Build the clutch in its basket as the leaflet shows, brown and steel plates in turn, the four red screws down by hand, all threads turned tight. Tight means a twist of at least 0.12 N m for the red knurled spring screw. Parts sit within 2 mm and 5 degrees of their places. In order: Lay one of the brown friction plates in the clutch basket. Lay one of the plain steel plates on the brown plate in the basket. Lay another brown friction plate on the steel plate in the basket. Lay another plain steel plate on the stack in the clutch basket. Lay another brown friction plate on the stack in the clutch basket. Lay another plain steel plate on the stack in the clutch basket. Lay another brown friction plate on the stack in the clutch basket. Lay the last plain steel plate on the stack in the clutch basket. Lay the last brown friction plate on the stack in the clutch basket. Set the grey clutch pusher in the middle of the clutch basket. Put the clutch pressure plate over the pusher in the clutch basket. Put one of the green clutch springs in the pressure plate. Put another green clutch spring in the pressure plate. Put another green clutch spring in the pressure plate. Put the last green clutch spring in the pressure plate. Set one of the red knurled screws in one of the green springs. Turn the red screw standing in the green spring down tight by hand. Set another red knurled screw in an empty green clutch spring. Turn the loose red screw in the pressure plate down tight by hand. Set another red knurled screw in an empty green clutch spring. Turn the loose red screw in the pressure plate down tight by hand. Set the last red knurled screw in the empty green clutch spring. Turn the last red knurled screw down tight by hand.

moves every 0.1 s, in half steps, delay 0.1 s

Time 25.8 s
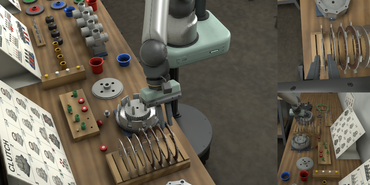C543 R511725456514592464407500464014e515621552

hold
hold
hold
hold
R500498500
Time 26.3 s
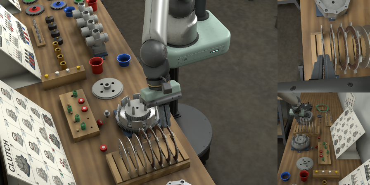C543 R511725456514592464407500464002e515621552

R500482500
R498460504
R493440519
R486428539
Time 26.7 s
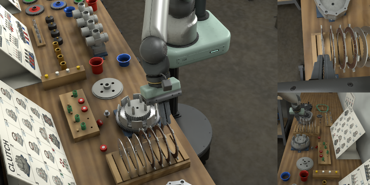C543 R511719457514592464407500464002e516618556

R476426564501500501500
R470432580500502506500
R474452582497506524500
R483474577496508544500
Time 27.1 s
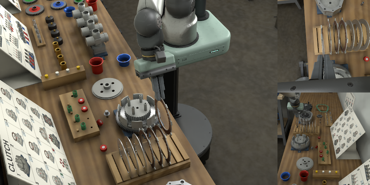C543 R505703472509593463406495466002e523610575

R492494558495510552500
R495508539497510551500
R498516528497508548500
R500518524494508548500
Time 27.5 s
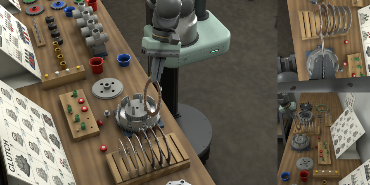C543 R503703484472588462413460473002e530608585

R498520525494508548500
R497526527494510553500
R494530529492512558500
R491532529492512560500
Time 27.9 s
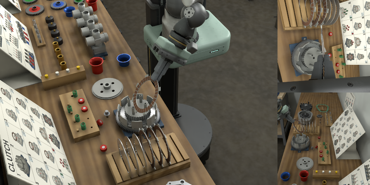C543 R503708490438568462433428481002e532609578

R488534529491512562500
R490540525492510555500
R493546519495508542500
R492544512496504525500
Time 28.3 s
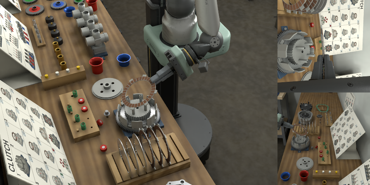C543 R501717496412533465469406489002e538619553

R497536505498502510500
R500520503
R500508500
hold
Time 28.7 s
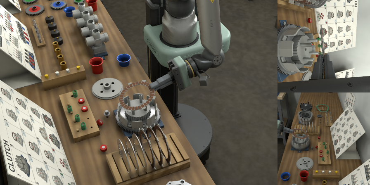C543 R500723497410526465476403491002e540623545

hold
R500514500
R500532500
R500538500
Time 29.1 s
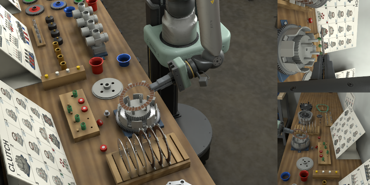C543 R500726497410526466476403491002e540626542

R500536500
R500532500
R500528500
R500522500
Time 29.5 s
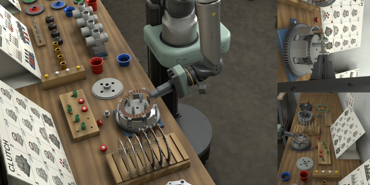C543 R500733497410526466476403491002e541631535

R500520500500500500510
R501512501501500499507
hold
R500498500500500500500
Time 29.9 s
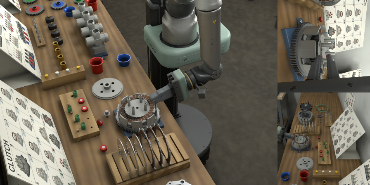C543 R500737497410526466476403490008e542633533

R503498500
R517494507
R532488512500500497500
R529472509503496479500
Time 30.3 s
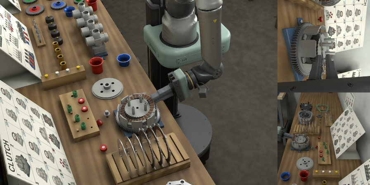C543 R503736498410526466475404491008e543632535

R518458503505492458500
R510448499506490447500
R507446496508490440500
R502448493506490441500
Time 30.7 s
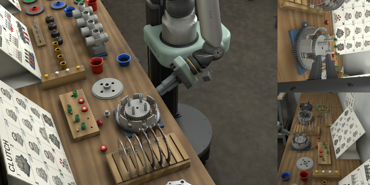C543 R507725498429560462441421483008e534613566

R501452489506490447500
R501456486507490451506
R486464472504490456500
R469474453504492462500
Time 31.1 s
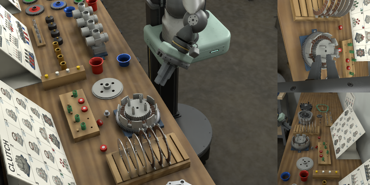C543 R506715496456581461420445477014e531608586

R457480442505492466500
R447482435503492468500
R439484426502492466500
R431486417504492465500e425526430
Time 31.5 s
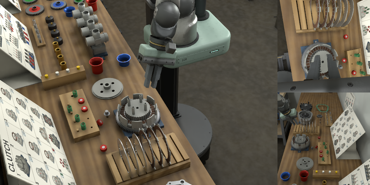C543 R495711482481590462410469471014e524610577

R426484411504492462500
R426488408504492462500
R446510412502494472500
R465532419500498484500
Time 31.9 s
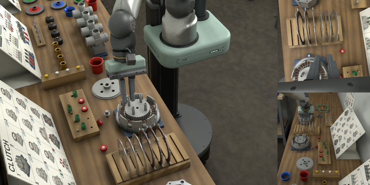C543 R479708462509593464406496466014e503620559

R483550427499498493500
R492556437
R496544453
R498528470
